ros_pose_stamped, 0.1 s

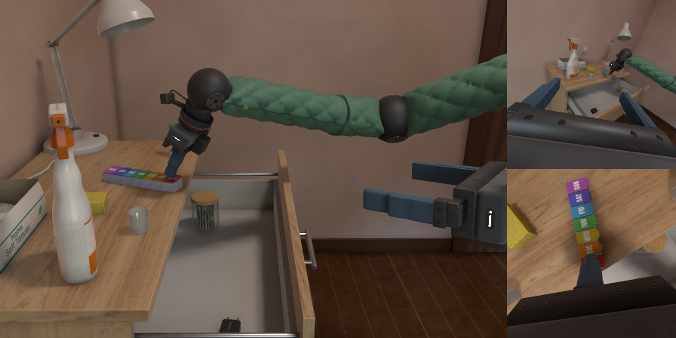R 978 -362 238, 44 -17 -88, -36 -93 0, 0. L 640 178 425, 77 -63 -10, -64 -77 -4, 110. Camera 801 693 637, 0 -94 -35, -100 0 0
right_pose: {position: {x: 0.9781, y: -0.3617, z: 0.2380}, orientation: {x: 0.954, y: -0.176, z: 0.237, w: 0.046}}
right_gripper: {position: 0.0000}
left_pose: {position: {x: 0.6400, y: 0.1776, z: 0.4246}, orientation: {x: 0.693, y: -0.264, z: 0.637, w: 0.213}}
left_gripper: {position: 0.1100}

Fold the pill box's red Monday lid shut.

right_pose: {position: {x: 0.9941, y: -0.3679, z: 0.2527}, orientation: {x: 0.954, y: -0.176, z: 0.238, w: 0.045}}
right_gripper: {position: 0.0400}
left_pose: {position: {x: 0.6400, y: 0.1775, z: 0.4248}, orientation: {x: 0.692, y: -0.264, z: 0.637, w: 0.212}}
